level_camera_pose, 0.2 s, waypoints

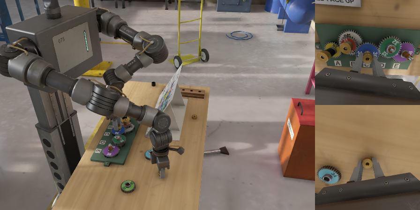R -6 973 888, 0 100 0, 22 0 -98, 28. L -226 908 1147, 0 100 0, -36 0 -93, 26. Base. Camera 988, -1 56 83, 100 2 0
R498743472500600500522500402028 L444727537500600500464500407026 B500500500

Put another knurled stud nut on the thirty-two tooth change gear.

R498743472500600500522500402001 L444727537500600500424500435000
